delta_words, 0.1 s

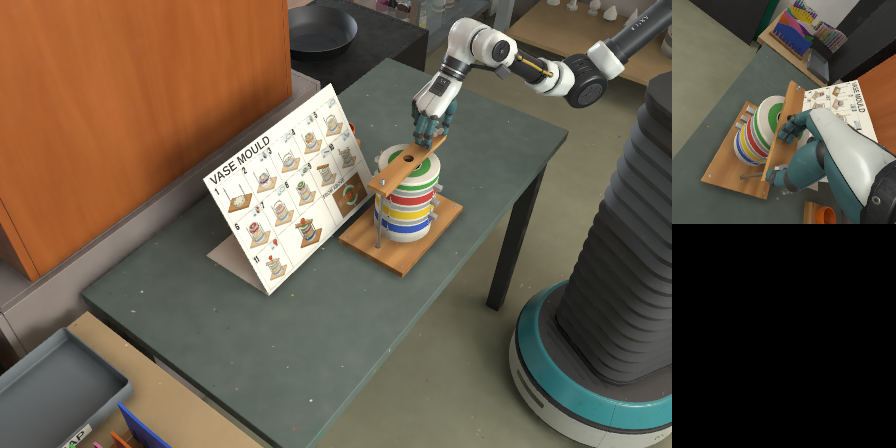R 222 917 1146, 0 100 0, -70 0 -72, 48, tips 17 13 125, 24 76 125, 6 76 125, -10 40 66, -22 40 59. Base. Camera 1148, 0 72 69, 100 0 0

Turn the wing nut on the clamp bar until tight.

R left 13 near 12 tipaway 0 close 17t501508499i500500500m500500500r500500500l500500499 B500500500
